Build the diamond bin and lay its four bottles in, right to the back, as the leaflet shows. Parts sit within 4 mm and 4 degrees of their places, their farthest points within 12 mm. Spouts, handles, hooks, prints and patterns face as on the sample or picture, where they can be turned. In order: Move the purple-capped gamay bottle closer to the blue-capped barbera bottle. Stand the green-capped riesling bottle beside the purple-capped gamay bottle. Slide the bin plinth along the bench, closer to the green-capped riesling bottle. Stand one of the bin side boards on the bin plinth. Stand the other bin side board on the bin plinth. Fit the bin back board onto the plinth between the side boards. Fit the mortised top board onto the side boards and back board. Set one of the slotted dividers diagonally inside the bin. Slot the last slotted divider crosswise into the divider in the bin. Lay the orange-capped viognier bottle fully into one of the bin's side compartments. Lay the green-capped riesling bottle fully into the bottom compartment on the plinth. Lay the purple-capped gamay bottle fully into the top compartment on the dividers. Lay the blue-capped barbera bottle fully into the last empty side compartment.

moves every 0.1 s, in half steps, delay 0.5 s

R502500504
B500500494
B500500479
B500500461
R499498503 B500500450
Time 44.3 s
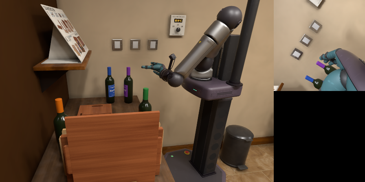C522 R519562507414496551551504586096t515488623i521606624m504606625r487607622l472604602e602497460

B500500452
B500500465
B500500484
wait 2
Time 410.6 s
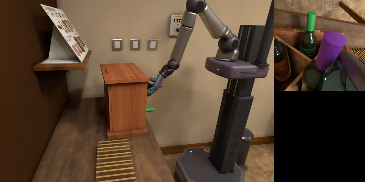C522 R514600521403520513512587452070t515503624i521588625m504589625r488585622l472590609e579479511

R501488502461500491500l500498500
R501488502456498489500i498469496l500501500
R501488502452498489500l500501500
R500490504452500489500
R500492504450500490500t501547487r501494500l500501500
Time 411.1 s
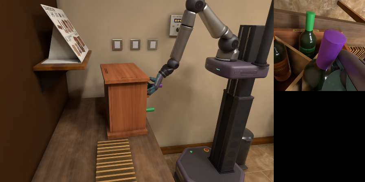C522 R514600522403523512513584447067t516507625i522589625m504590625r488584622l473586610e579477516

R500492504450500490500
R500494504449500488500
R500494504451500487500
R501494506451500487500t499547487
R502494504452502489500
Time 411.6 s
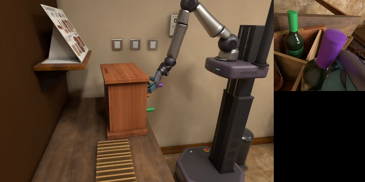C522 R514599521405532503519563425067t517508625i522590625m504590625r487582621l473586610e577476533

R502496504450502490500
R502496504450502490500
R502496504452500489500
R503498505452500489500
R502500504454500490500e492552554
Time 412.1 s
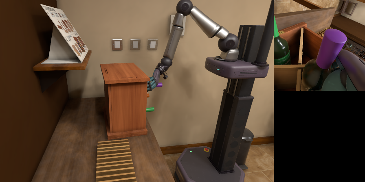C522 R514599522409540489523527407067t517508625i522589625m504589625r488582622l473588610e575482553

R502500504457500491500
R502500504464500492500t498548487m500482498
R504506503477500494500
R503510501487500497500
R502510499
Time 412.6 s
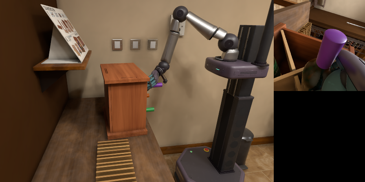C522 R514599522412541476524495403067t517507625i522589625m504589625r488582622l473588610e573489562

hold
R502506499
hold
hold
R503502501501500502500
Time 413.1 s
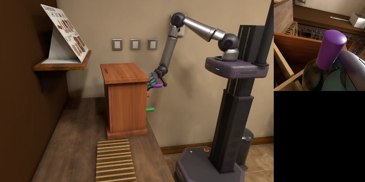C522 R514600522414539468523474406067t514507624i521589625m504589625r487582622l473588610e571499570

R504500500500500504500t502537493i499477498m501486498r502495499
Rt500513500i500492500m500495500r501498500
R504500500499500503500t500499500i500501500m500501500r500501500l500501500
Rt500497500i500503500m500503500r500504500l500503499
Rt500496499i500505500m500505500r500506500l500505498
Rt501483498i500513499m500517499r500516500l500511496
Rt502486499i500510500m500513500l500509496
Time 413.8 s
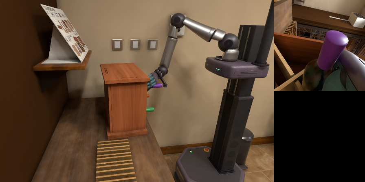C522 R514600522413538468523474406067t513507624i521589625m504589625r487583622l473588610e571500570

Rt502493500m500505500r500510499
Rt501502501i500498500m500496500l499505498
R502498499507500501500
R502498499515500503500
R502496499526500507500l499502499
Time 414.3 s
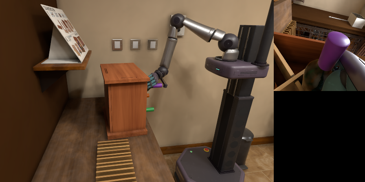C522 R514601522413537468523474406083t513499624i521596625m504597626r487591622l473591609e571500571

R503496496533500508500t500501500
R503496496539502509500
R502496495544502511500
R503498496546502510500
R503498496547500512500
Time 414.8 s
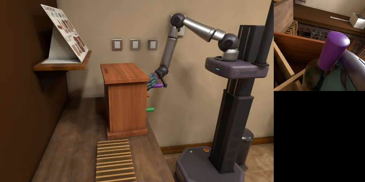C522 R514601522413538469523477406092t515493624i521599625m504600625r487601621l472599605e571499570

R504498498546500510500
R504498498546500510500
R504500498546502510500
R504500498547502512500
R503500496545502513500
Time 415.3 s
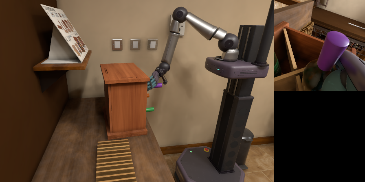C522 R514600522410539481523505403091t515494624i521600625m504600625r487601621l472599605e573490562

R503500496546500510500
R504500498546500510500
R504500498546500510500
R504500498545502513500
R502500499545502513500e509496410
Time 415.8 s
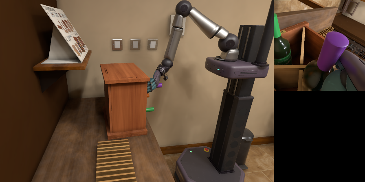C522 R514600522407536494521539410091t515494624i521600625m504600625r487601621l472599605e574482550

R504502498544502511500
R502500499540502508500
R503500501533502508500
R503498501523502506500
R503500501513500504500
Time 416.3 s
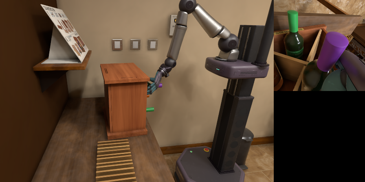C522 R514600521404528505516568428091t515494624i521600625m504600625r487601621l472599605e575478534

R503498501
R501498502503500501500
Rt500506500i500494500m500495500r500494500l500495502
R501498502
Rt500506500i500494500m500495500r500494500l500495502
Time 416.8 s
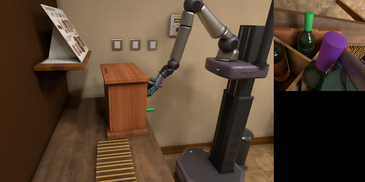C522 R514600521403519512511586449091t515494624i521600625m504600625r487601621l472599605e578479516

Rt500506500i500494500m500495500r500494500l500494501
Rt500506500i500494500m500495500r500494500l499495501
Rt500506500i500494500m500495500r500494500l499497500
Rt500501500i500499500m500495500r500494500l499501499
Rm500495500r500494500l499503498
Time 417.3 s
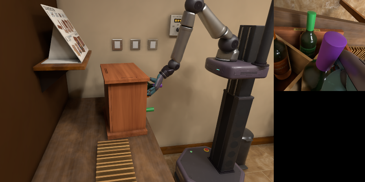C522 R514600521403518513510587452082t515498624i521595625m504597625r487596621l473593608e578479514

Rt500503500i500498500m501500500l499503498
Rt501521499i499488500m500496499l499503498
Rt502540494i499479499m500491499l499503498
Rt504551487i499472497m500486498l499503498
Rt504550488l499504498
